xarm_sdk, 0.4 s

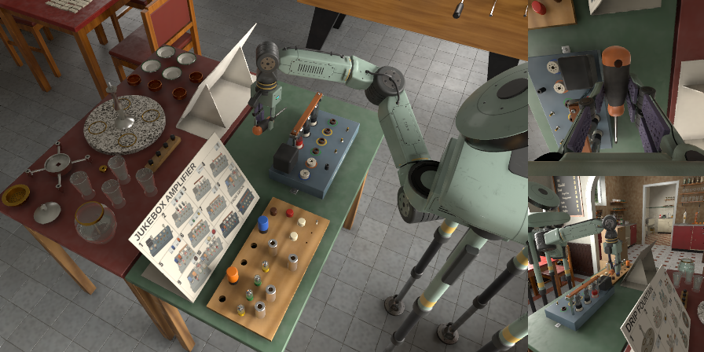R 772 -87 192, 0 10 -99, 99 -10 -1, 32. Base. Camera 303 780 1189, 29 -53 -79, -89 -46 -2
arm.set_servo_cartesian([772.3, -87.4, 191.8, -179.5, -5.8, 84.1])
arm.set_gripper_position(224)
base.move(0.0, 0.0, 0.0)

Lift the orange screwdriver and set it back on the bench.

arm.set_servo_cartesian([784.3, -57.8, 97.7, -180.2, 5.5, 92.5])
arm.set_gripper_position(137)
base.move(0.1, 0.0, 0.0)
